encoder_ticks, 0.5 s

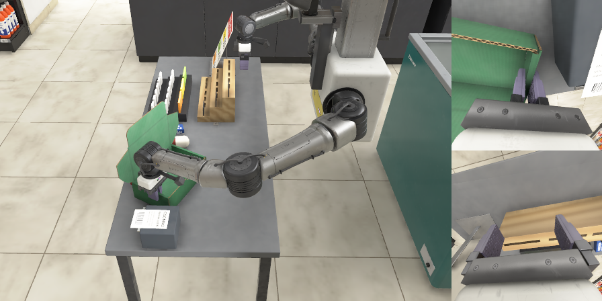R joints 37 95 -43 124 91 -83 30, 345 -474 164, 0 0 -100, 0 100 0, 94. L joints 79 34 -89 63 84 -82 2, 656 282 63, 0 0 -100, 47 88 0, 9. Torso joints 292. Base. Camera 397 1279 1108, 1 -76 -65, -100 -2 0
2473,3133,1564,3454,3080,1099,2390,94,2948,2432,1036,2770,3006,1119,2072,9,292,0,0,2048

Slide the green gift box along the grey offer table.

2473,3132,1564,3454,3080,1098,2390,94,2951,2432,1037,2771,3007,1115,2072,7,292,0,0,2048
